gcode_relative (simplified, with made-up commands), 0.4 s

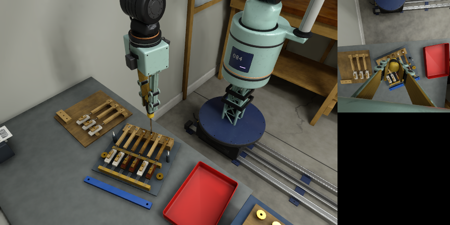R 806 -16 227, 0 0 -100, 22 98 0, 31. Base. Camera 1207 422 785, -53 -46 -72, -66 75 1

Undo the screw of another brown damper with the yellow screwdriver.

G91 G1 X0.3 Y0.1 Z9.0 A0.0 B0.0 C-2.1 S21.7
